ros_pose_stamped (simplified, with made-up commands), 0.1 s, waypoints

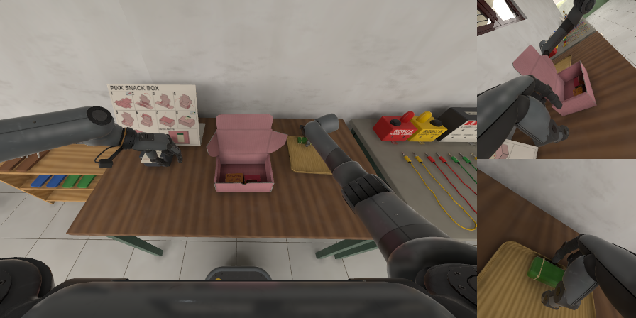R 750 -370 808, 1 -1 -100, 96 -27 1, 35, tips 17 11 123, 27 82 125, 6 44 75, -13 40 67. L 478 233 975, 7 -20 -98, -33 92 -21, 19, tips 17 -22 124, 26 -71 125, 6 -44 75, -13 -40 67. Base. Head 0 52. Camera 126 0 1426, 62 0 -78, 0 -100 0
right_pose: {position: {x: 0.7500, y: -0.3700, z: 0.8084}, orientation: {x: 0.795, y: 0.606, z: 0.000, w: 0.004}}
right_gripper: {position: 0.0350}
right_thumb: {thumb_x: 0.0168, thumb_y: 0.0112, thumb_z: 0.1235}
right_index: {index_x: 0.0267, index_y: 0.0817, index_z: 0.1251}
right_middle: {middle_x: 0.0056, middle_y: 0.0437, middle_z: 0.0748}
right_ring: {ring_x: -0.0131, ring_y: 0.0402, ring_z: 0.0665}
left_pose: {position: {x: 0.4777, y: 0.2333, z: 0.9749}, orientation: {x: -0.171, y: 0.980, z: -0.103, w: 0.018}}
left_gripper: {position: 0.0189}
left_thumb: {thumb_x: 0.0173, thumb_y: -0.0217, thumb_z: 0.1238}
left_index: {index_x: 0.0257, index_y: -0.0707, index_z: 0.1249}
left_middle: {middle_x: 0.0056, middle_y: -0.0436, middle_z: 0.0748}
left_ring: {ring_x: -0.0131, ring_y: -0.0404, ring_z: 0.0668}
base: {forward: 0.0000, left: 0.0000, turn_left: 0.000}
head: {pan: 0.000, tilt: 0.899}

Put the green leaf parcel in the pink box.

right_pose: {position: {x: 0.7430, y: -0.3699, z: 0.8072}, orientation: {x: 0.793, y: 0.609, z: -0.001, w: 0.003}}
right_gripper: {position: 0.0287}
right_thumb: {thumb_x: 0.0168, thumb_y: 0.0159, thumb_z: 0.1235}
right_index: {index_x: 0.0267, index_y: 0.0807, index_z: 0.1251}
right_middle: {middle_x: 0.0056, middle_y: 0.0438, middle_z: 0.0741}
right_ring: {ring_x: -0.0132, ring_y: 0.0402, ring_z: 0.0666}
left_pose: {position: {x: 0.4778, y: 0.2323, z: 0.9752}, orientation: {x: -0.171, y: 0.980, z: -0.103, w: 0.017}}
left_gripper: {position: 0.0191}
left_thumb: {thumb_x: 0.0171, thumb_y: -0.0214, thumb_z: 0.1234}
left_index: {index_x: 0.0256, index_y: -0.0713, index_z: 0.1248}
left_middle: {middle_x: 0.0056, middle_y: -0.0439, middle_z: 0.0754}
left_ring: {ring_x: -0.0132, ring_y: -0.0404, ring_z: 0.0664}
